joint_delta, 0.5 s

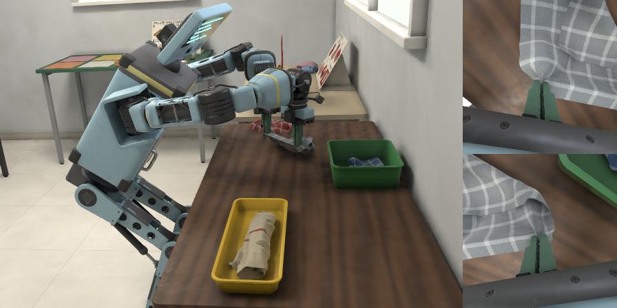R joints 139 33 -96 79 101 -93 4, 607 -202 93, 0 1 -100, 67 -74 -1, 2. L joints 143 0 -97 79 108 -87 118, 499 -71 93, 1 0 -100, 64 -77 0, 2. Torso joints 275. Base. Camera 582 -1757 645, -12 93 -35, 99 11 -6

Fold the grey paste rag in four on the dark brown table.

R559457516445541439588501 L543531545457528421369501 T498
